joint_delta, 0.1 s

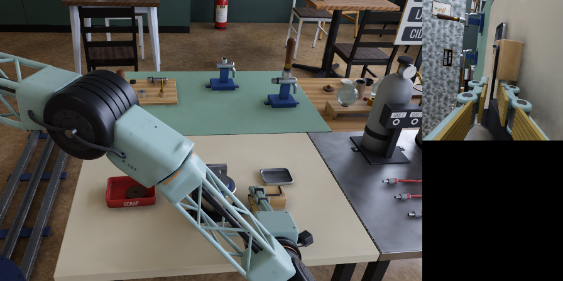R joints 25 88 44 66 98 133, 973 -111 799, 5 98 -21, -2 -21 -98, 18. Torso joints 157. Base. Camera 727 -860 1484, 13 82 -55, 99 -12 5

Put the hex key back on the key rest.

R505502491497506505500 B500500500
